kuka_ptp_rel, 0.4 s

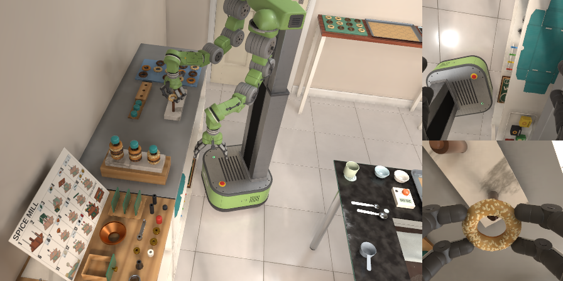R joints -34 2 59 52 120 148 22, 470 63 113, 0 0 -100, -66 76 0, 40, tips 19 -29 131, 18 27 130, -18 26 130, -18 -27 130. L joints 44 -25 71 64 125 141 -112, 350 458 70, 0 0 -100, 97 -23 0, 126, tips 18 74 147, 18 -74 147, -18 -74 147, -18 74 147. Torso joints 772. Base. Camera 702 1594 1311, -21 -69 -70, -97 23 7

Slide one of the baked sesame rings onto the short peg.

R: PTP_REL {A1 -0.14, A2 0.62, A3 -5.84, A4 3.06, A5 3.74, A6 -4.71, A7 3.88}
R: GRIP(25.7)
L: PTP_REL {A1 0.00, A2 0.07, A3 -0.04, A4 -0.06, A5 0.01, A6 -0.01, A7 0.01}
